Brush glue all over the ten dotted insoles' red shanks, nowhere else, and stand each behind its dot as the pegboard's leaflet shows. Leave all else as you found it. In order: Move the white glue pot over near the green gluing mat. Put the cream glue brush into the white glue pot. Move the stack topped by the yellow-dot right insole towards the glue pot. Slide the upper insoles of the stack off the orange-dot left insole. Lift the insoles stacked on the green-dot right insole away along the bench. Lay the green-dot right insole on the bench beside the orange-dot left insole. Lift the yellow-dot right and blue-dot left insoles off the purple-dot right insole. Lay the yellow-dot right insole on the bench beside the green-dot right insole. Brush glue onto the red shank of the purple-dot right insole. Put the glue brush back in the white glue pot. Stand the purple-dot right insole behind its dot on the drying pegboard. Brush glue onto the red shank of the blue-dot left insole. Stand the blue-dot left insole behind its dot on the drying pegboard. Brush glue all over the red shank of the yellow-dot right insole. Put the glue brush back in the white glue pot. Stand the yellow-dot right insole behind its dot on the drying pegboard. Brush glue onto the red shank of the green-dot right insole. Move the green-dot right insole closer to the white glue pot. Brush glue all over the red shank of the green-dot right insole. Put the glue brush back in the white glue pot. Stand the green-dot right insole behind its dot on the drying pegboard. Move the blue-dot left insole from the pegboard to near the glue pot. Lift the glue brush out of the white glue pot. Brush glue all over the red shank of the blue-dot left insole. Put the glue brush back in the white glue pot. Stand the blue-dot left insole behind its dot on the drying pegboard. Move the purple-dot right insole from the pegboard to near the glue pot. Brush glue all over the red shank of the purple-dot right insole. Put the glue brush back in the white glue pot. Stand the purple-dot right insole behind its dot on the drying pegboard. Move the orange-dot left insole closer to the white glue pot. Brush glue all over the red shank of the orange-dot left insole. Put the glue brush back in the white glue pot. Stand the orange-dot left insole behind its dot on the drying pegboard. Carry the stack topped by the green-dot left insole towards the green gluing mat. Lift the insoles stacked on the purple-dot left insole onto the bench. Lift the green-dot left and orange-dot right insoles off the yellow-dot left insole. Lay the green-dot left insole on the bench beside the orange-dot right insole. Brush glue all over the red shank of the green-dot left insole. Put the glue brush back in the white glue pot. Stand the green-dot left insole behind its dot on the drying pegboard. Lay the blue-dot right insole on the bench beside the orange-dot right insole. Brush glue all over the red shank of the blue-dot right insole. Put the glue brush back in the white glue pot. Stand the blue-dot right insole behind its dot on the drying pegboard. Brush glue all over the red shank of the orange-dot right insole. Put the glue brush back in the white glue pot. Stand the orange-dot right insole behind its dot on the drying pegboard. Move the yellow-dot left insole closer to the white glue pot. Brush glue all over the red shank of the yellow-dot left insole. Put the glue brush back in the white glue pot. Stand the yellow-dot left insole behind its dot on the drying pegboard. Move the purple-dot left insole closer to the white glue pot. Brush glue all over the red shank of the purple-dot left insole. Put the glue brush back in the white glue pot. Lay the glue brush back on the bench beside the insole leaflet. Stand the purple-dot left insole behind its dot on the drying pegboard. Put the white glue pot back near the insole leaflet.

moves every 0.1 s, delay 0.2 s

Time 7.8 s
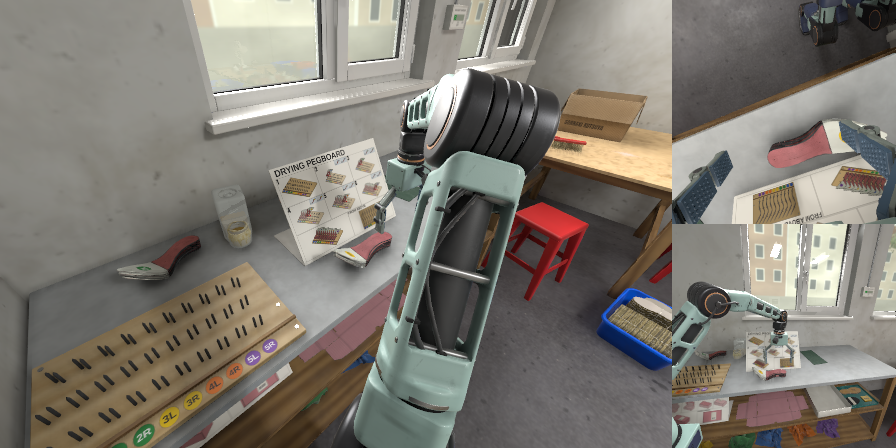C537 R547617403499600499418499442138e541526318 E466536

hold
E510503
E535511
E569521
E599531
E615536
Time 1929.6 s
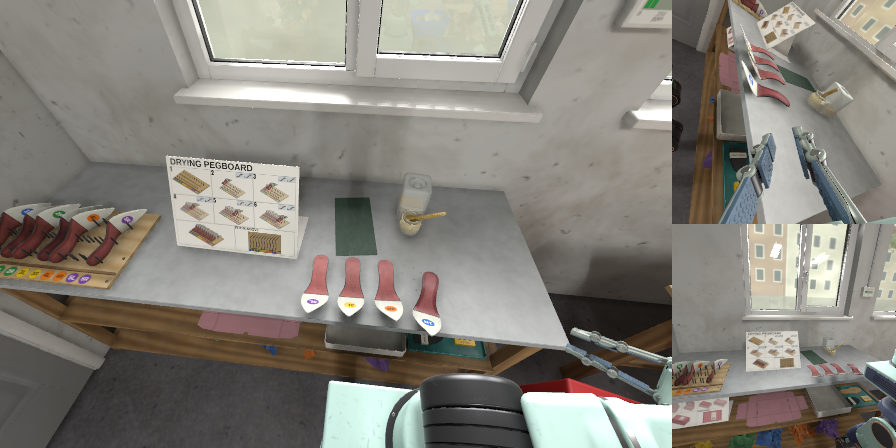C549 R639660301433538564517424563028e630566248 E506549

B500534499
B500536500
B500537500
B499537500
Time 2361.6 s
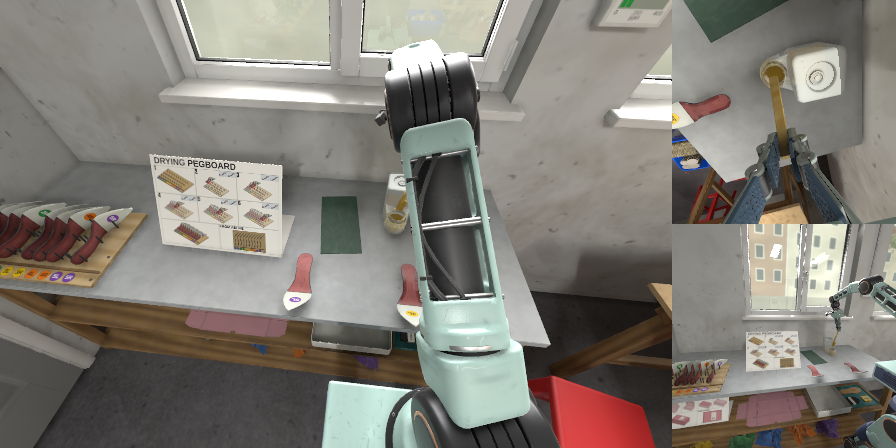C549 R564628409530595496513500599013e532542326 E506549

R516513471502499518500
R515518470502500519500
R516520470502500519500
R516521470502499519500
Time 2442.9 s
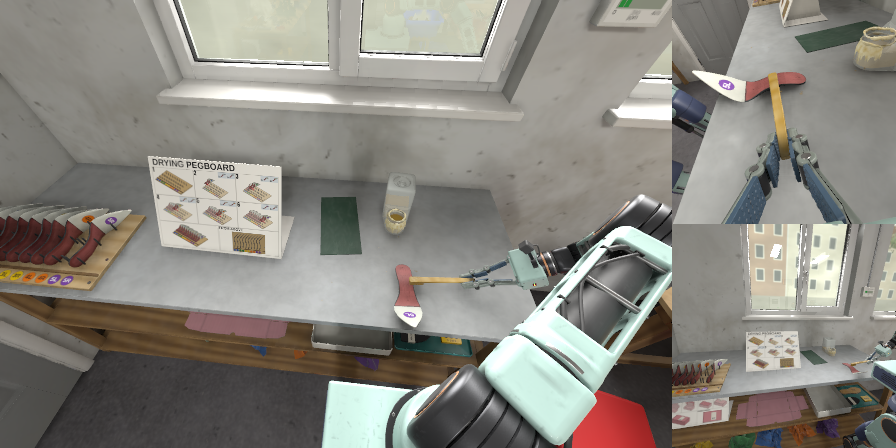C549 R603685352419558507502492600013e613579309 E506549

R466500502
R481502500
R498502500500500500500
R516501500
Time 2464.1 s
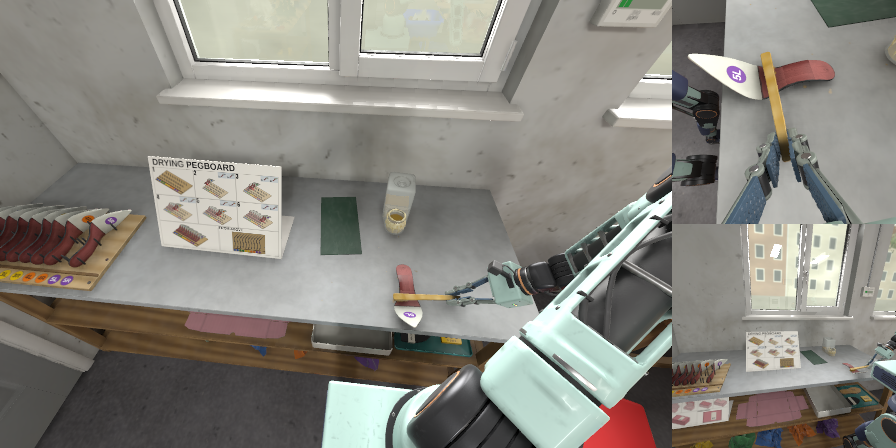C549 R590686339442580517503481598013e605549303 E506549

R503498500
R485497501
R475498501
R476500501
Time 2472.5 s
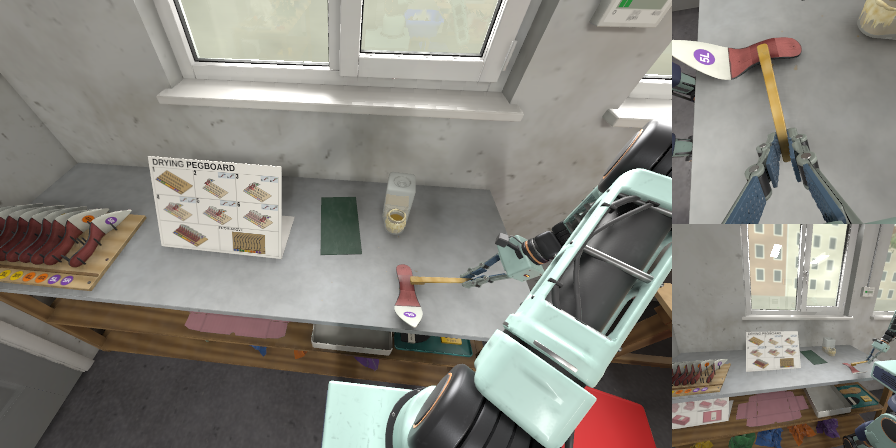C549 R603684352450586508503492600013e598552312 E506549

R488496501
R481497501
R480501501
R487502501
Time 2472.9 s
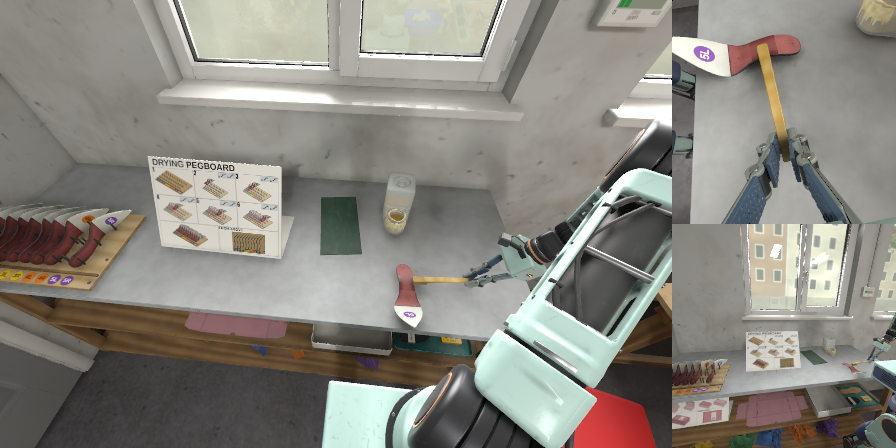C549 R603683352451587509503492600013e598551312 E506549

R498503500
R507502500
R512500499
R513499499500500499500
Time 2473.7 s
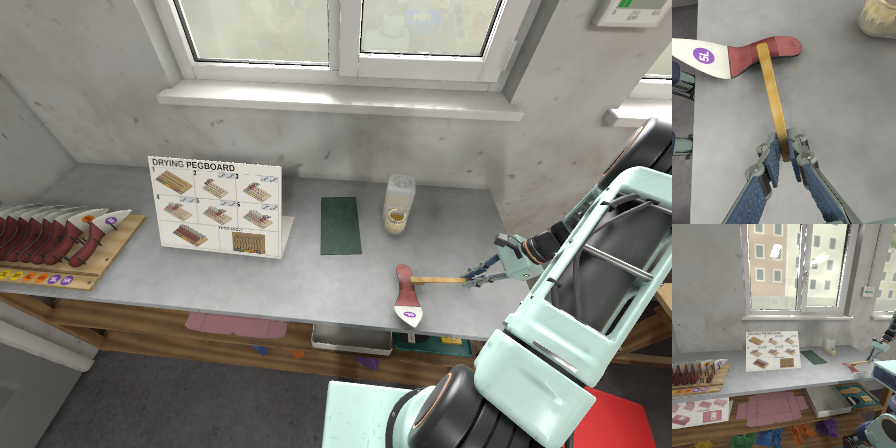C549 R603684352451587508502492600013e598551312 E506549

R488496500
R481497501500500499500
R480501501
R488503501
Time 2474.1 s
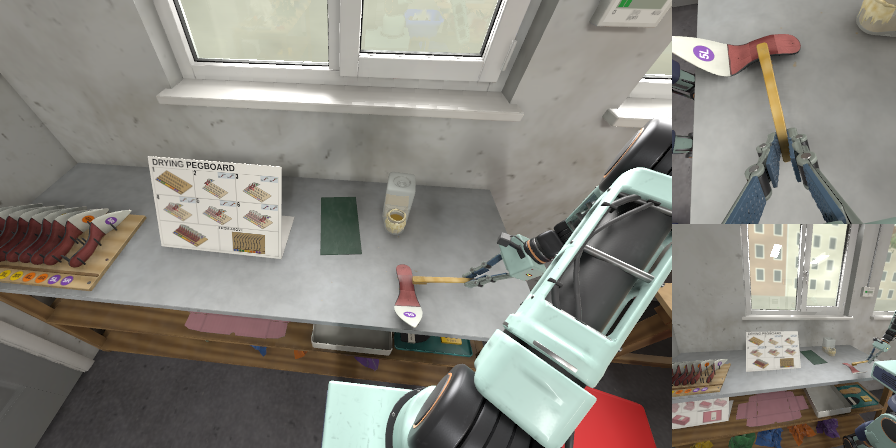C549 R603683352451587508502492600013e597551312 E506549

R499502500
R507501500500500500500
R511500499
R512500499
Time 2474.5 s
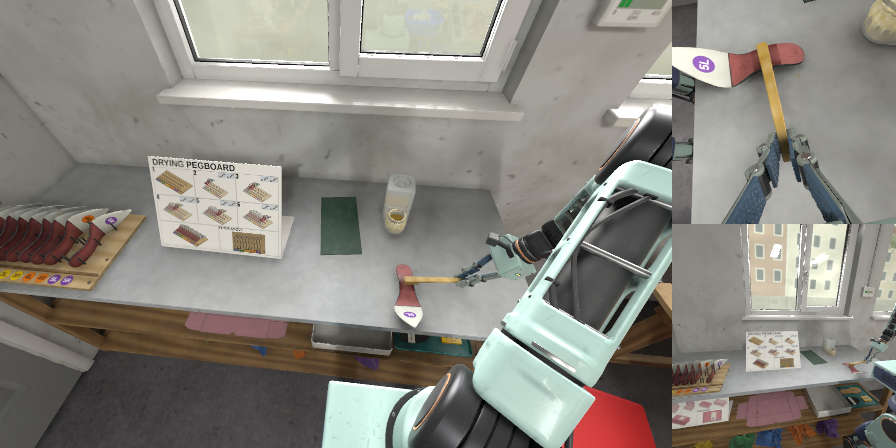C549 R598683352452587508502492600013e595549312 E506549

R513500499500501499500
R513500501
R510500501501500499500
R495500488509499499500
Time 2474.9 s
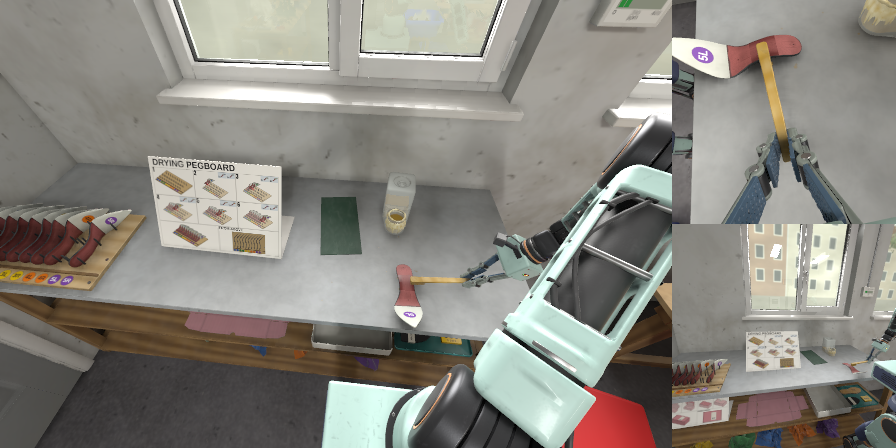C549 R602683352452588508502492600013e597551312 E506549

R479499474517500499500
R482497478514501499500
R493498491505500500500
hold
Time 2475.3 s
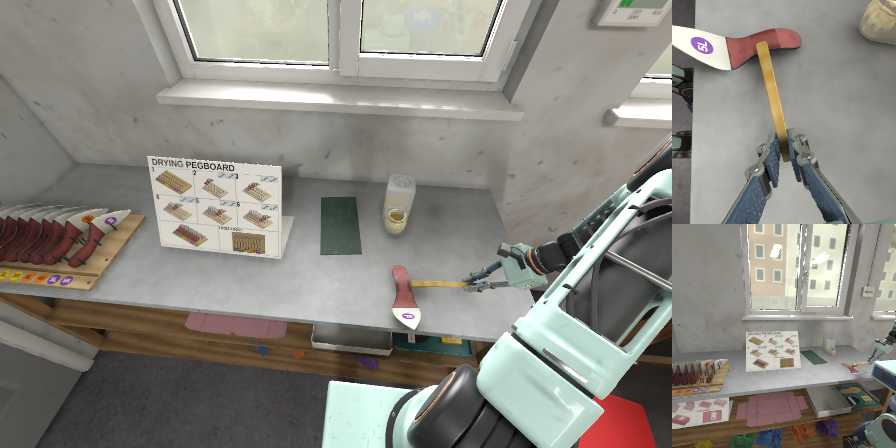C549 R601684347454587520503479598013e601546303 E506549

hold
R481504493496494499500
R463507488493490498500
R462505491495493498500
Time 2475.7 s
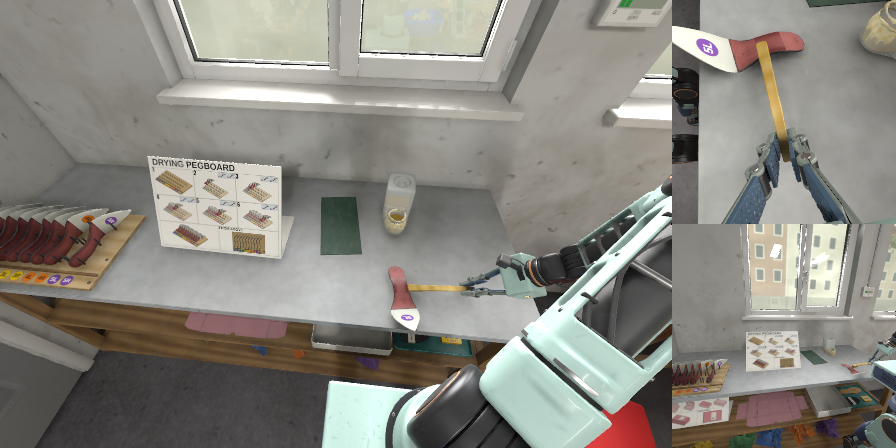C549 R599683345454586524503475597013e603544300 E506549

R472502495498497500500
R487502498
R499502500500500500500
R511501501
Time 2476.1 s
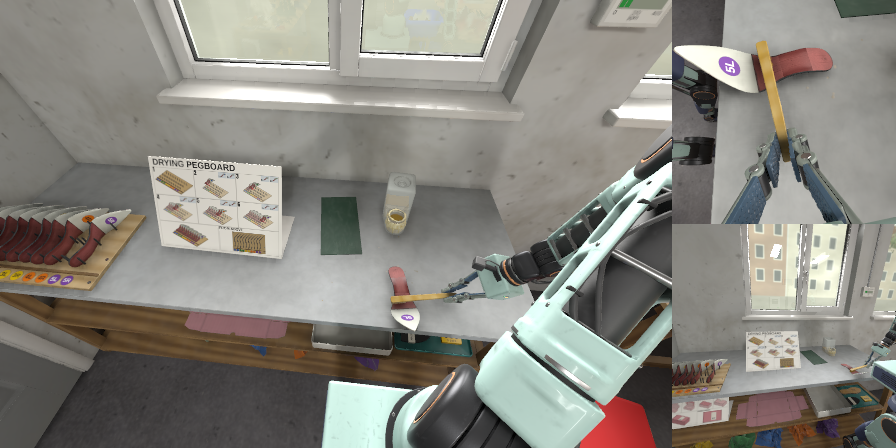C549 R585685341454588513492481598013e596542305 E506549

R520500501
R524501501
R521500501500500499500
R504498500
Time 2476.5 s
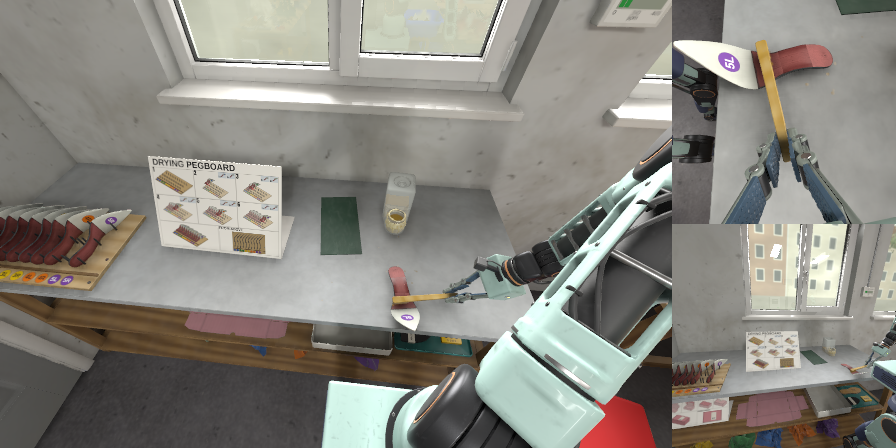C549 R587686341454588513492481598013e598543305 E506549

R484497499
R474498499
R476500499
R486502500
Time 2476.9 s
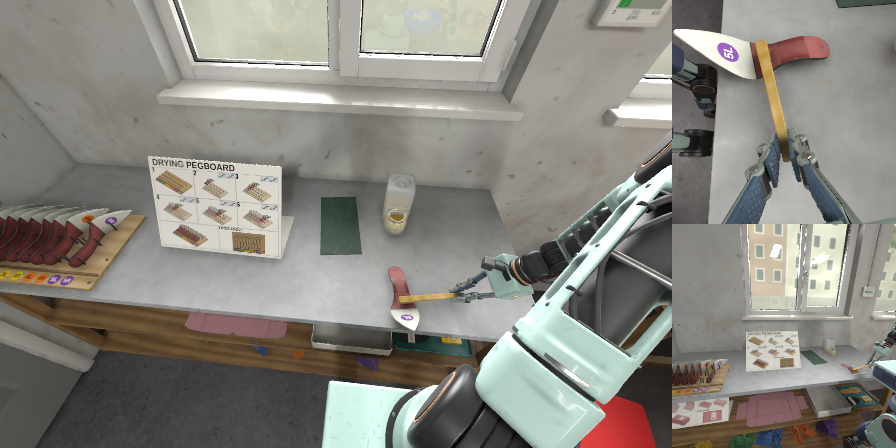C549 R590685341455588513492481598013e597543305 E506549

R499502500500500500500
R511501501
R520500501500500499500
R524500501
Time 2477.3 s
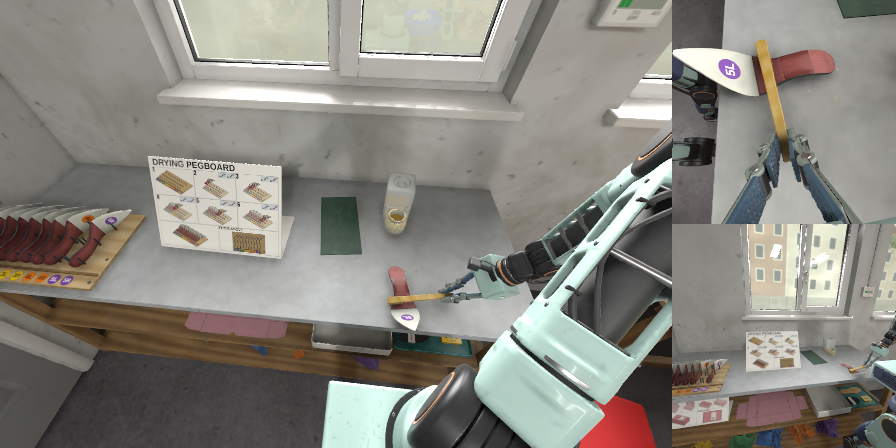C549 R584686341455589513492481598013e596542305 E506549

R521500501
R504499500
R485497499500501499500
R475498499
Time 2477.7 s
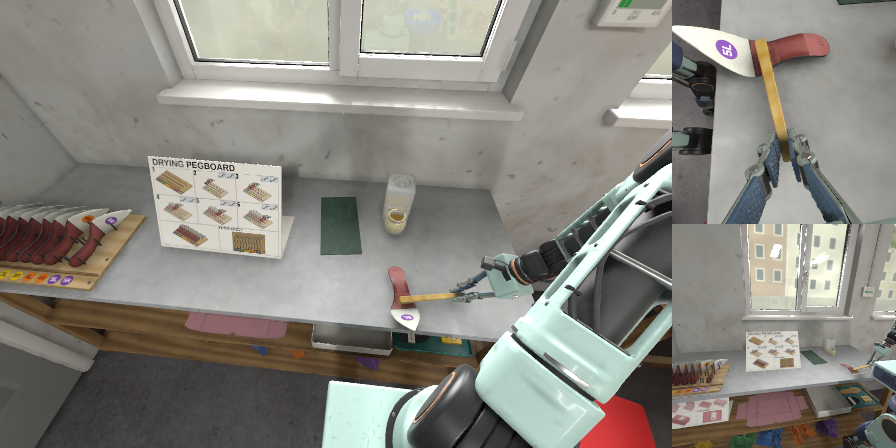C549 R593686341456589513492481598013e598544305 E506549

R475500499
R486502500
R499502500
R511501500500500500500
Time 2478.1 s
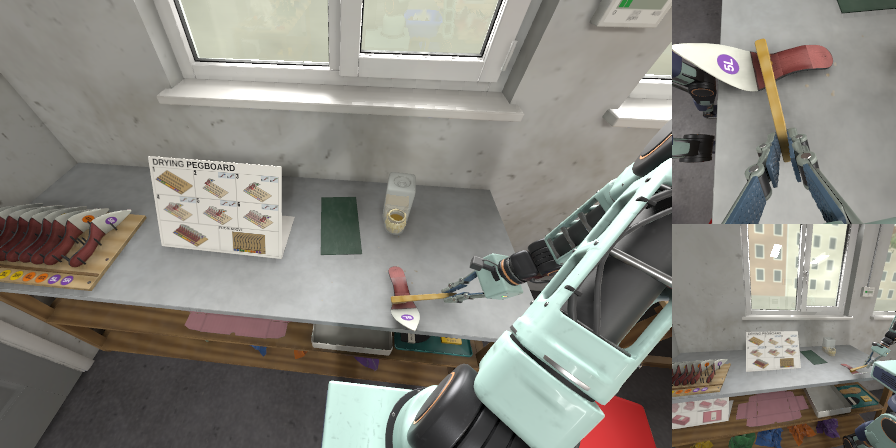C549 R585685341457589514492481598013e595541305 E506549

R520500501
R524500501
R521500501500500499500
R503499500
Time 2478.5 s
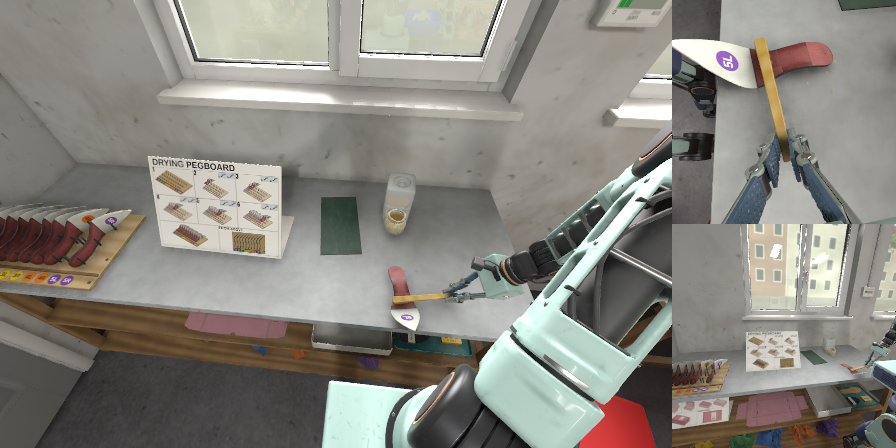C549 R588685341457589514492481598013e596542305 E506549

R485497499
R475498499
R475500499
R486502499
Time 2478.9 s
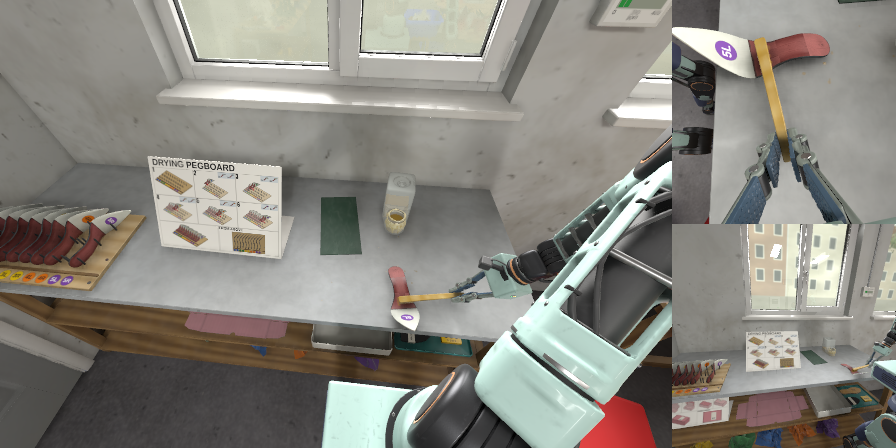C549 R590685341458590514492481598013e596541305 E506549

R499502499500500500500
R511501501
R520501501
R524500501500500499500
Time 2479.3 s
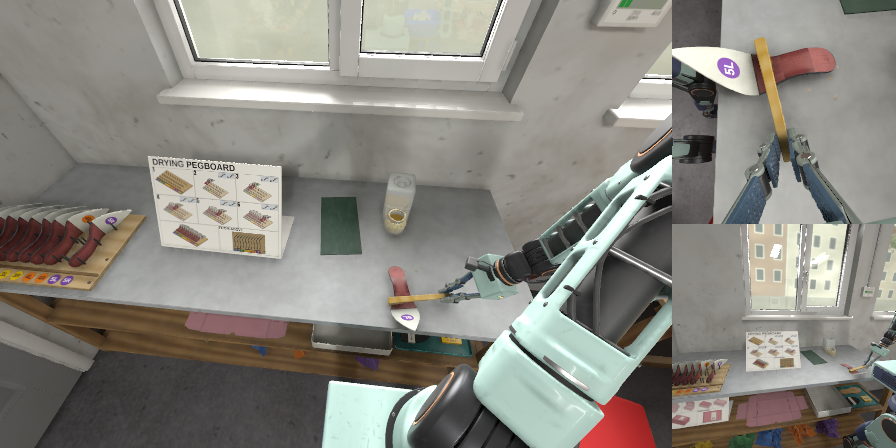C549 R584685340458590514492481598013e595540305 E506549

R521499501
R503498500
R484497499
R475498499
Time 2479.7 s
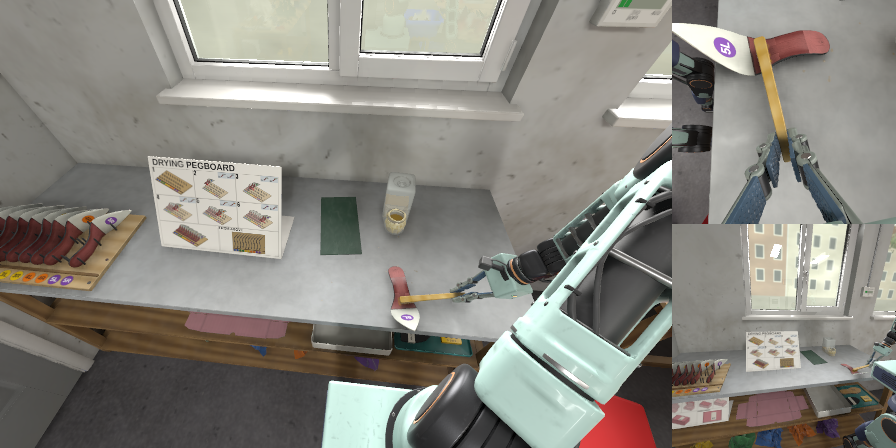C549 R593685341459590514492481598013e597542305 E506549

R476501499
R486503499500500500500
R499502500
R511501501500501500500
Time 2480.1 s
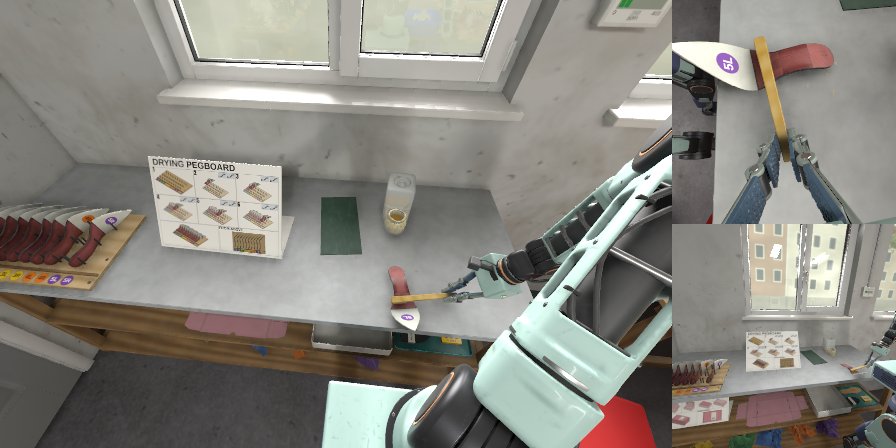C549 R585685340460590514492481598013e594540305 E506549

R519500501
R523500501500500499500
R520500501
R512500501
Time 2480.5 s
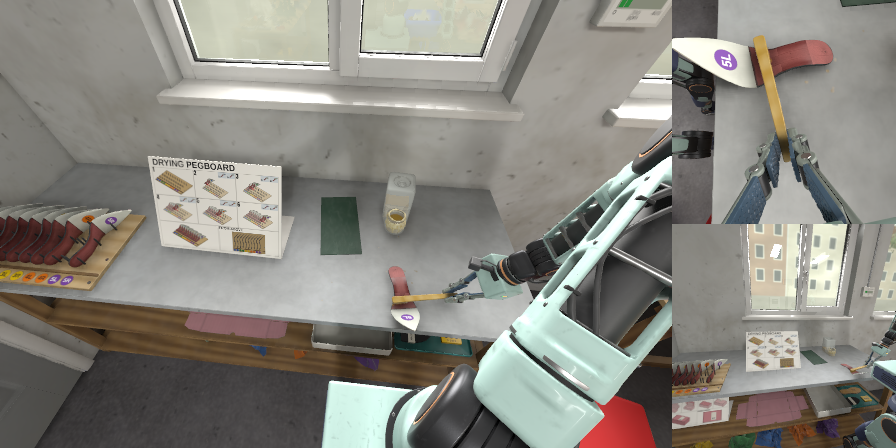C549 R588685341460591514493481598013e595540305 E506549

hold
hold
hold
R491498500
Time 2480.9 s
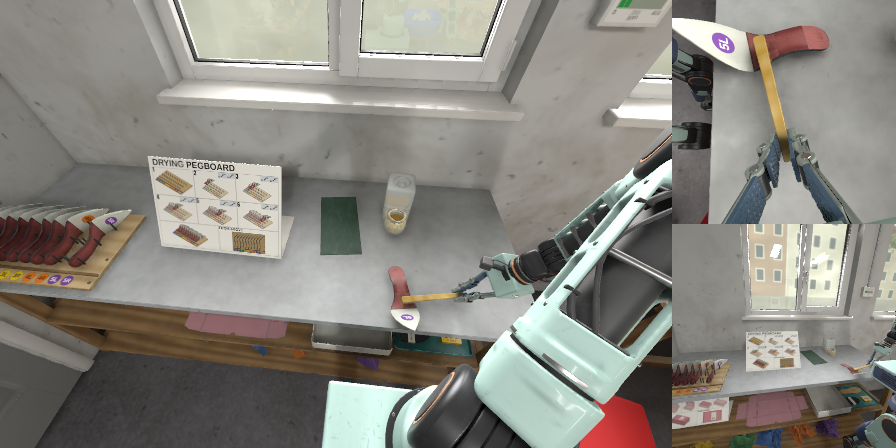C549 R594686341461591514492481598013e596542305 E506549

R482497499
R476498499
R477500499
R487502499500500500500
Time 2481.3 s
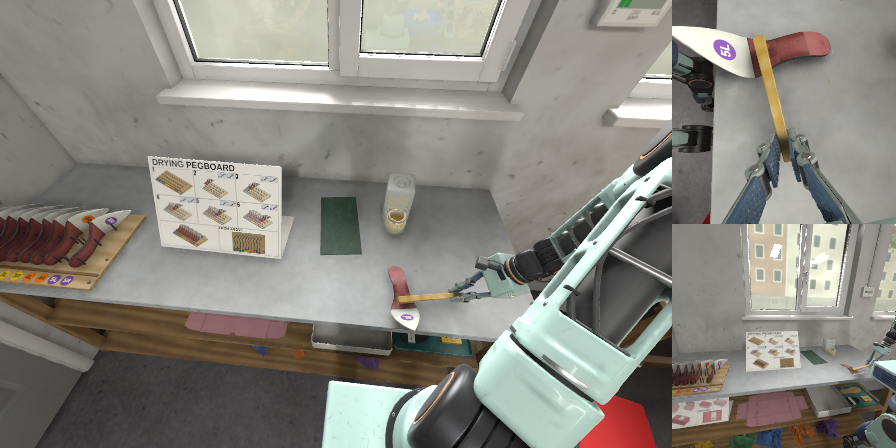C549 R590685341461591514492481598013e595540305 E506549

R499502500
R511501501500500500500
R520500501
R524500501500500499500
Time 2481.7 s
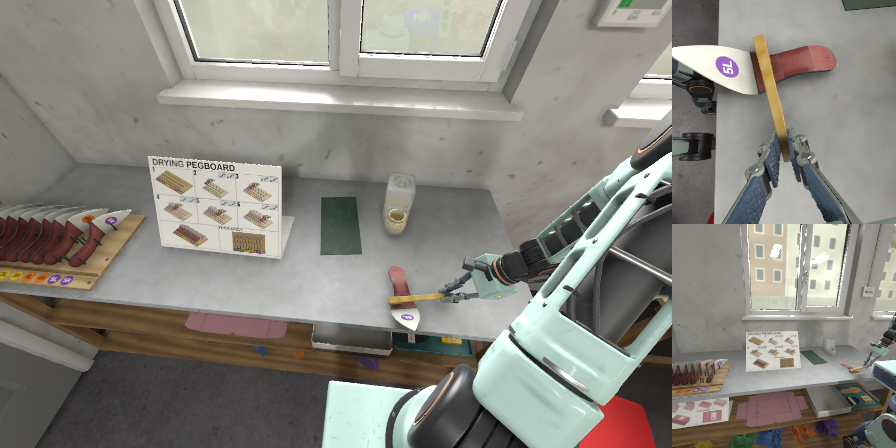C549 R584685341461591514492481598013e594539305 E506549

R521501500
R503499500
R485497499
R475497499
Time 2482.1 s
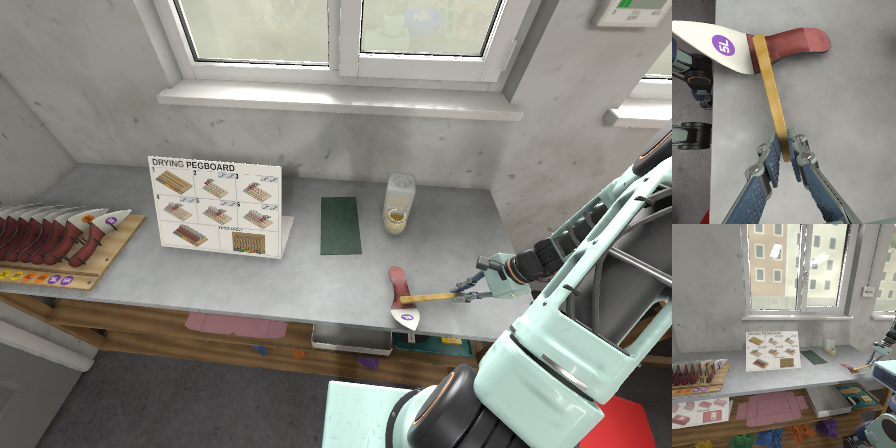C549 R593686341462591514492482598013e595541305 E506549

R475500499
R487502499500500500500
R499502500
R511501501500501500500
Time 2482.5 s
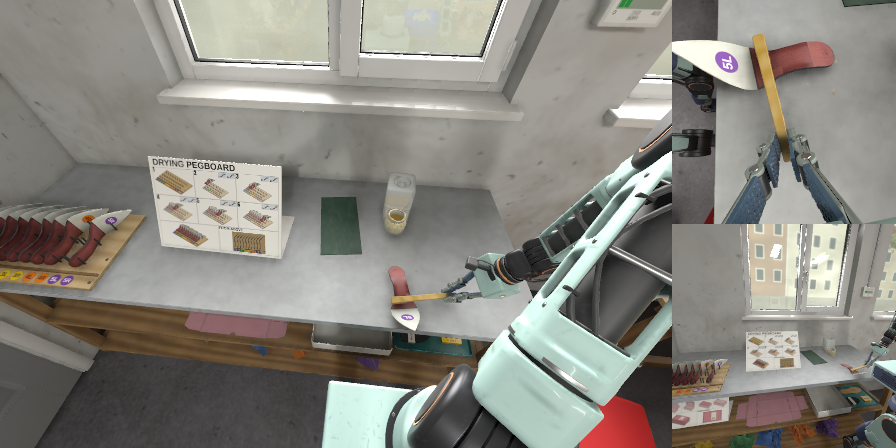C549 R585685340463592514492482598013e593538305 E506549

R520501501
R523500501500500499500
R522500501
R503498500
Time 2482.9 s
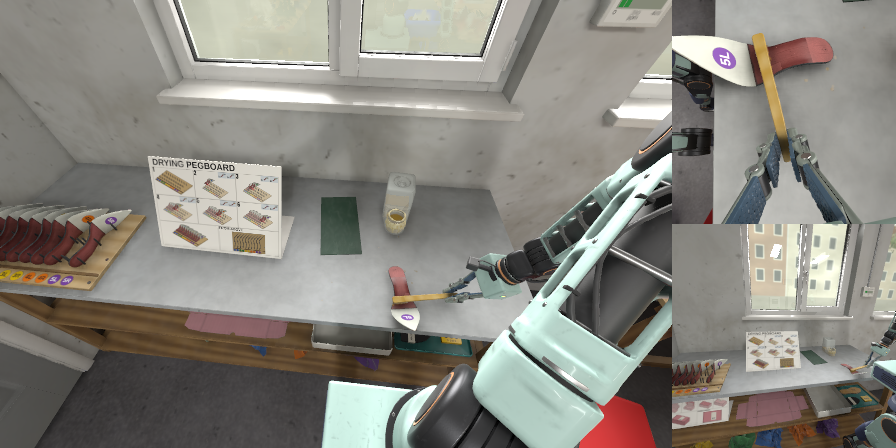C549 R588685341463592514492482598013e594539305 E506549

R484497499
R475498499
R476500499
R486502499500500500500
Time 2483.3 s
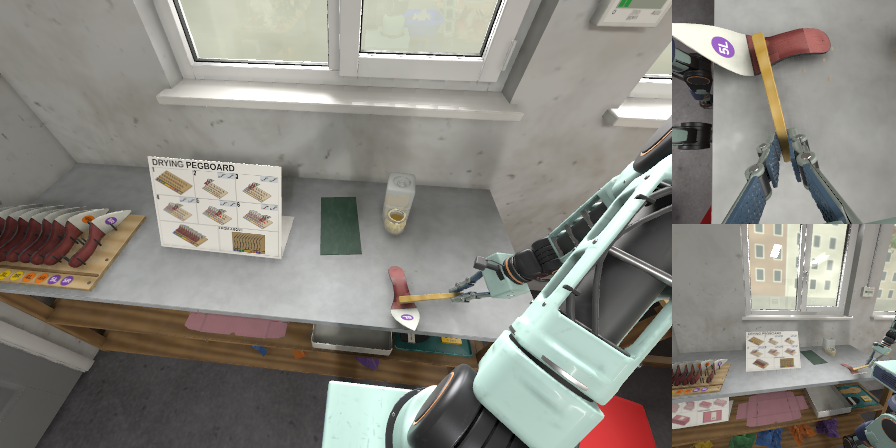C549 R591685341463592514492481598013e593539304 E506549

R498503500
R510501500500500500500
R520500501
R524500501
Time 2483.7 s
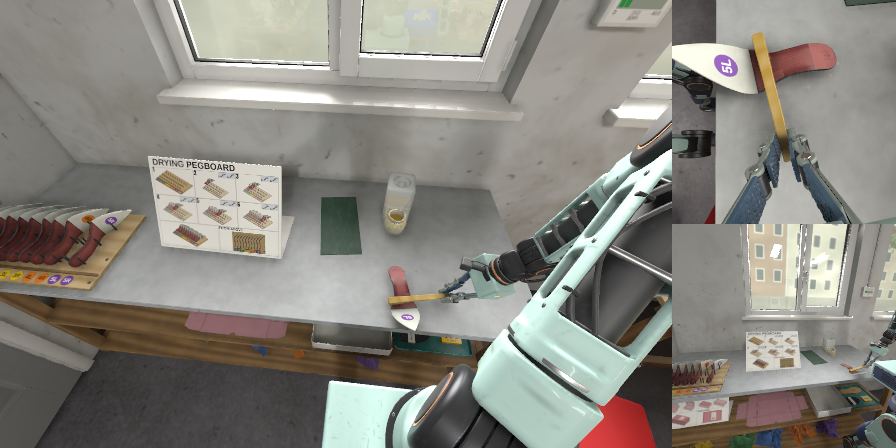C549 R584685340464592514492482598013e592538305 E506549

R522500501500500499500
R504498500
R485497499
R475498499
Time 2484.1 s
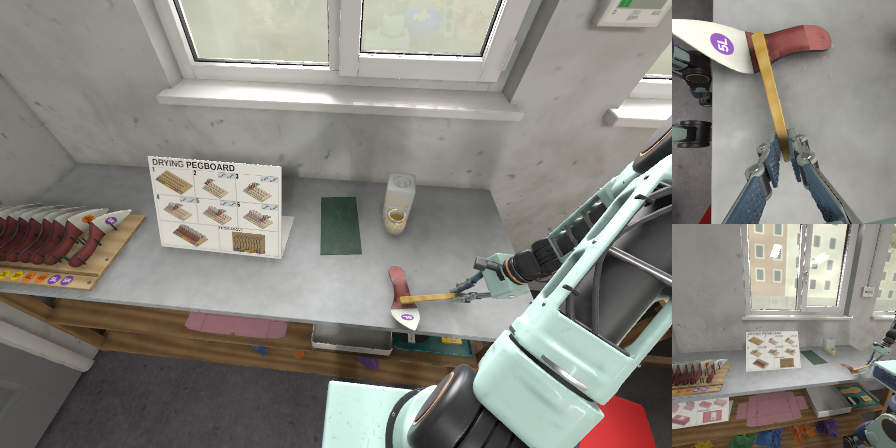C549 R593685341465592514492482598013e594540305 E506549

R475500499
R486502499
R498502500500500500500
R511501501
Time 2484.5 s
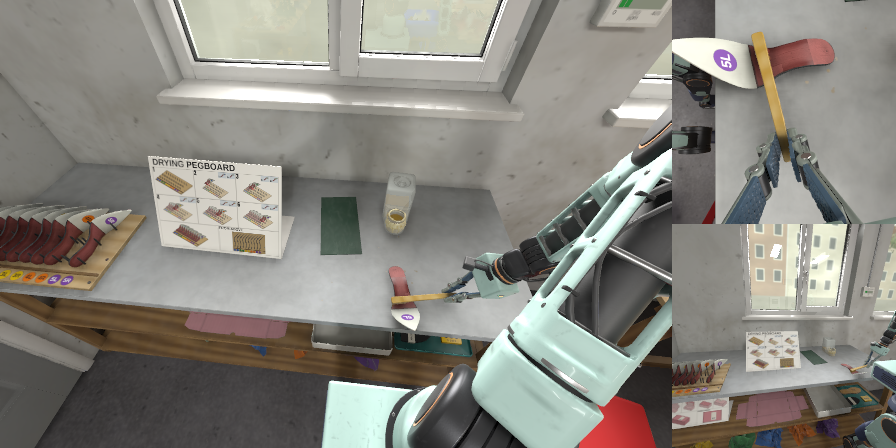C549 R586685340466593515492482598013e592537304 E506549

R520501501
R524501501
R522500501500501499500
R503497500
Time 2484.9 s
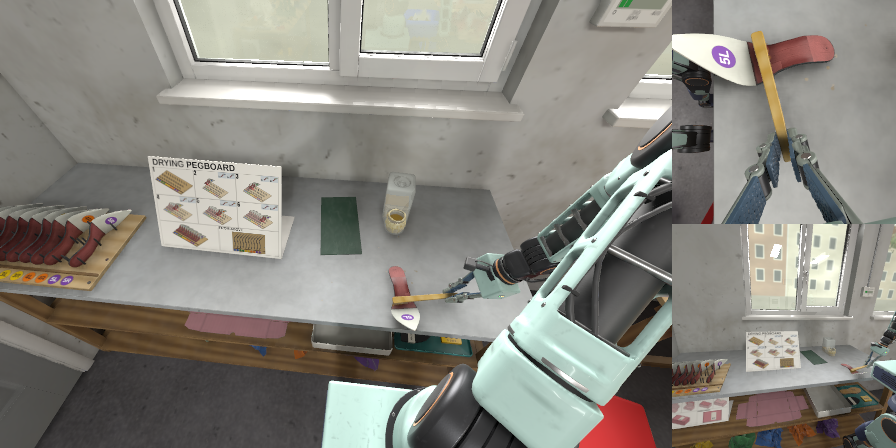C549 R588685341466593515492482598013e593538305 E506549

R484496499
R475498499
R476501499
R487502499
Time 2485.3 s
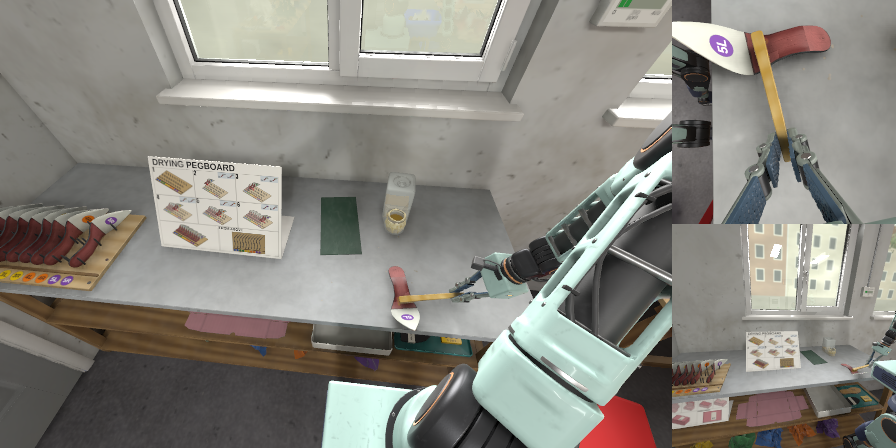C549 R591685341467593515493482598013e592538304 E506549

R499502500501500500500
R511501501
R520501501500500499500
R523501500
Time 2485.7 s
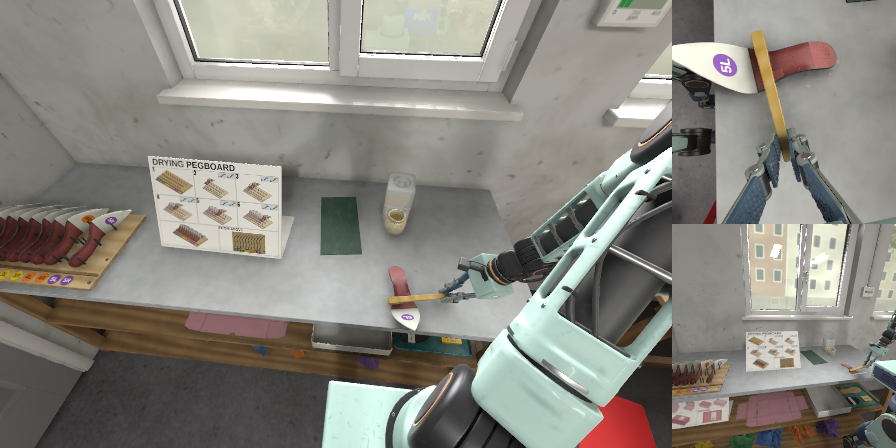C549 R584685340467593515492481598013e592537304 E506549

R520500501
R510491515502500499500
R497484531501500499500
R490487539490500499500e465504534
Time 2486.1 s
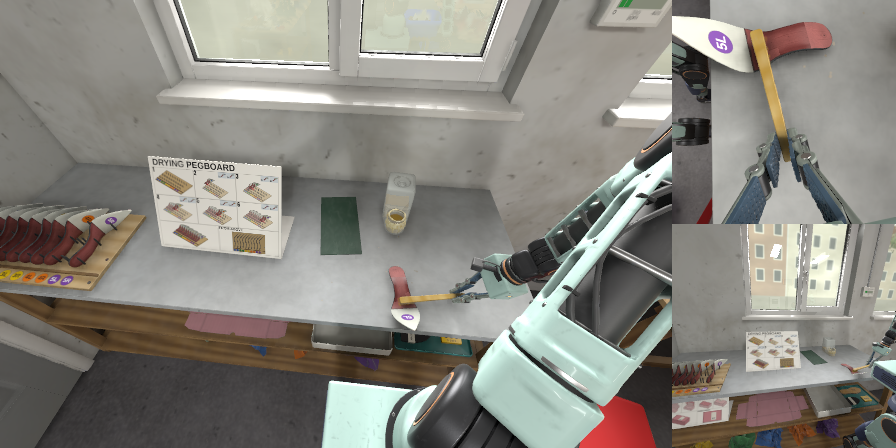C549 R593685341468593515492481598013e593539304 E506549

R491494541477500499500e458521552
R494498532477500498500e466526545
R498500514488500498500
R500500502
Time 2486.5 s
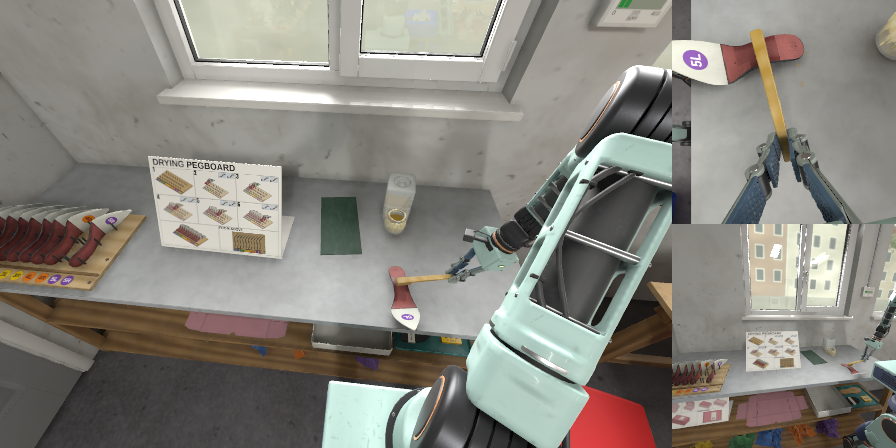C549 R590680356468595501492496600013e581541317 E506549

hold
hold
R499493500
R499484501
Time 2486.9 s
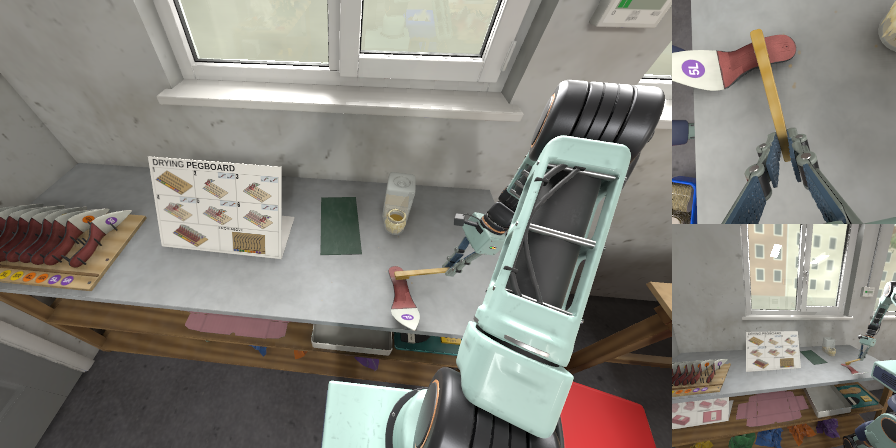C549 R590680360470595491492506599013e577545322 E506549

R496474510501500498500
R491468521501500495500
R488467527501500494500
R487466530501499494500
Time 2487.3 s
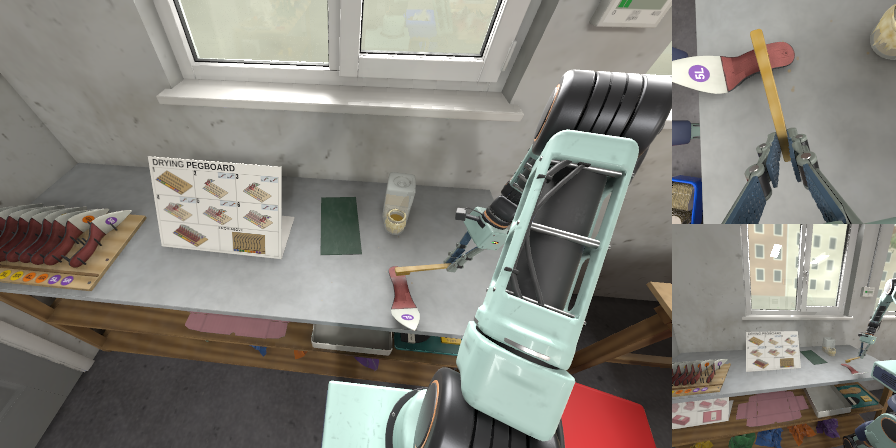C549 R589674362471596493492505600013e574541320 E506549

R487466531502499493500
R486466532502500493500
R487467531502500493500
R488467532502499494500
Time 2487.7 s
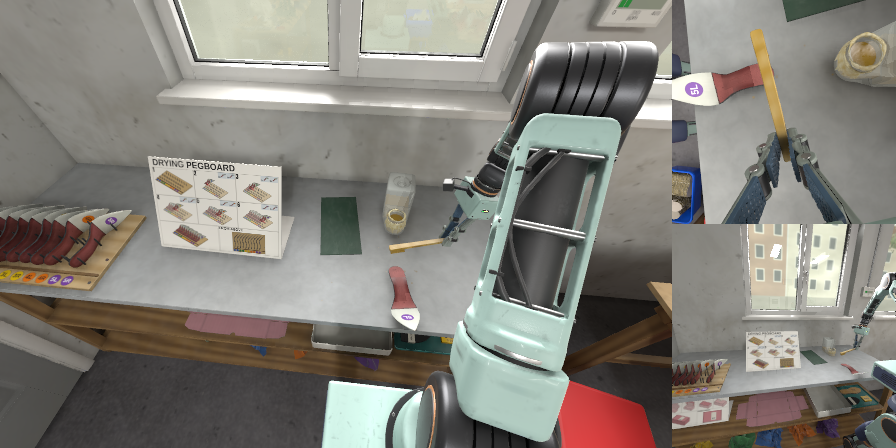C549 R583659374481598495491504600013e562534319 E506549

R487467531501499494500
R487467531501500493500
R487467531502500493500
R488470528502500494500
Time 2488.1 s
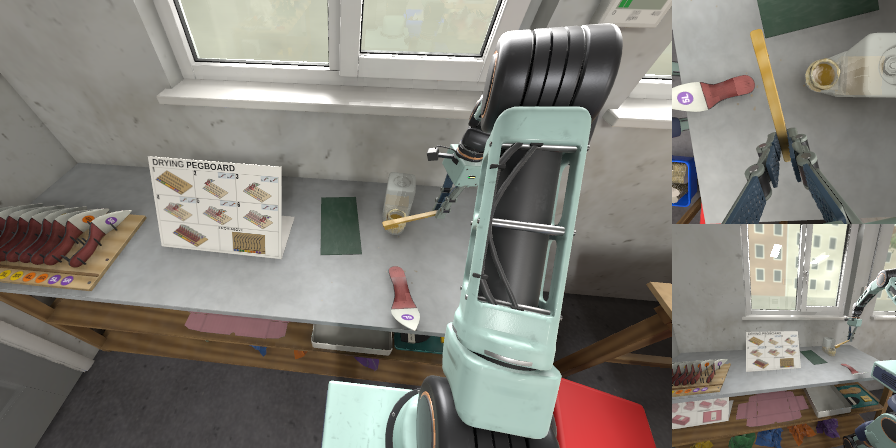C549 R578644388491600497491502600013e553532319 E506549

R491477521502499496500
R494485515501499497500
R498494507
hold
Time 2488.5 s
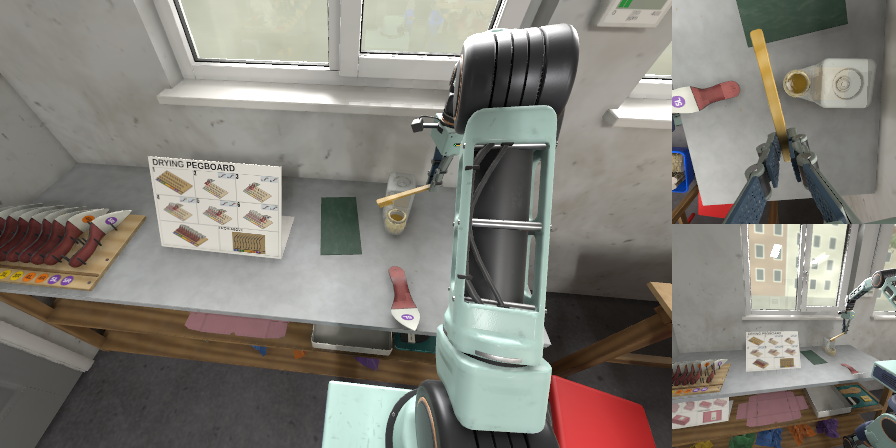C549 R572631400500600499491501600013e547533320 E506549

hold
hold
R499499502501500495500
R498499504501500490500
